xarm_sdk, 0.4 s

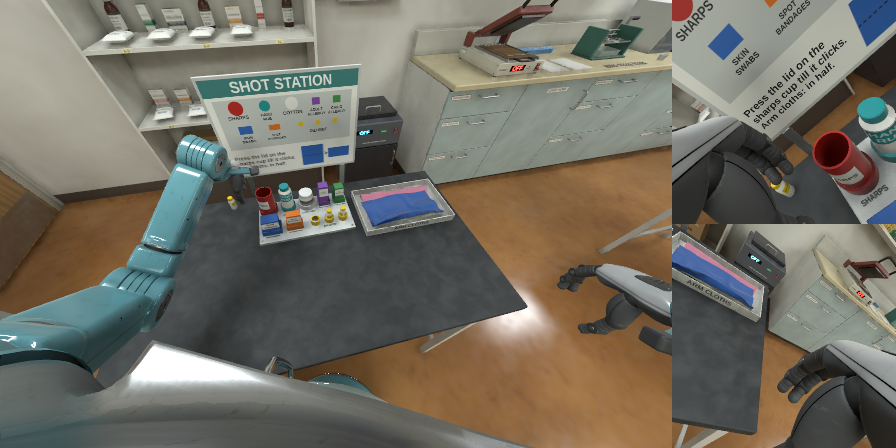R 357 -377 203, 0 0 -100, 100 -1 0, 62, tips 15 8 124, 21 86 125, 4 85 125. L 536 394 152, 0 0 -100, -87 -49 0, 45, tips 15 -17 124, 21 -76 125, 4 -77 125. Base. Camera 125 16 609, 61 14 -78, 22 -98 0
right.set_servo_cartesian([356.6, -377.1, 202.9, 179.9, 0.1, 89.7])
right.set_gripper_position(551)
right.move_thumb(14.7, 8.2, 124.4)
right.move_index(21.4, 85.5, 125.1)
right.move_middle(3.9, 85.3, 125.5)
left.set_servo_cartesian([536.0, 393.6, 152.4, 179.9, 0.2, -60.5])
left.set_gripper_position(398)
left.move_thumb(15.0, -16.7, 124.3)
left.move_index(21.4, -76.5, 125.3)
left.move_middle(4.0, -77.0, 125.0)
base.move(0.0, 0.0, 0.0)

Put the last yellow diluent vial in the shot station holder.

right.set_servo_cartesian([356.7, -376.3, 203.1, 179.9, 0.1, 89.7])
right.set_gripper_position(555)
right.move_thumb(14.8, 8.4, 124.4)
right.move_index(21.3, 85.3, 125.1)
right.move_middle(4.1, 84.9, 125.5)
left.set_servo_cartesian([543.8, 417.0, 145.4, 179.9, 0.2, -58.9])
left.set_gripper_position(397)
left.move_thumb(15.2, -17.3, 124.3)
left.move_index(21.3, -75.8, 125.3)
left.move_middle(4.0, -76.9, 125.0)
base.move(0.0, 0.1, 0.0)
